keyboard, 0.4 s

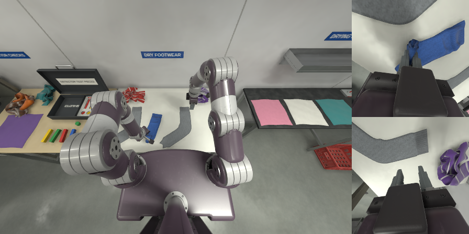R 113 690 495, 0 100 0, 4 0 100, 42. L -221 797 314, -2 94 33, 71 -22 67, 12. Base. Head 0 60. Camera 1690, 0 87 50, 100 0 0

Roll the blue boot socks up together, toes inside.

L> d4 r12 k9 q6 j7 x5
